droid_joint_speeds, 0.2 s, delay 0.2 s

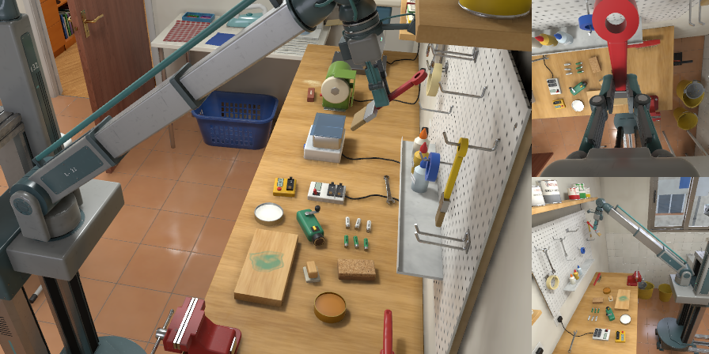R joints 4 128 267 267 3 -108 1, 909 -53 724, 36 2 -93, -6 -100 -4, 15. Torso joints 709. Base. Camera 897 -977 1199, -18 78 -60, 97 22 0

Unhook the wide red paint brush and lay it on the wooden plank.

[0.01, -0.06, -0.128, -0.128, 0.22, 0.35, 0.60, 1.00, 0.000, 0.000, 0.000, 0.00]
